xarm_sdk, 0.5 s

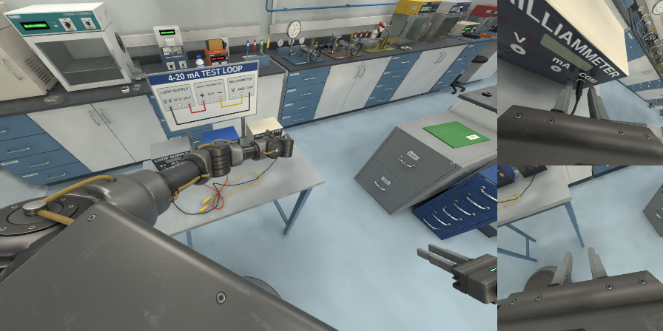R 430 -362 167, 54 46 -71, 64 -76 0, 30. L 804 175 63, 76 31 -57, 62 -61 50, 30. Head 25 49. Camera 121 32 658, 59 27 -76, 42 -91 0
right.set_servo_cartesian([429.6, -362.1, 166.9, -179.7, -44.9, 39.9])
right.set_gripper_position(229)
left.set_servo_cartesian([804.5, 175.1, 63.0, 138.7, -41.2, 75.4])
left.set_gripper_position(229)
head.move(24.8, 49.3)

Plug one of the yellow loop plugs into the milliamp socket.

right.set_servo_cartesian([429.4, -362.2, 166.9, -179.7, -44.9, 39.9])
left.set_servo_cartesian([750.6, 163.1, 113.3, 140.3, -42.2, 68.8])
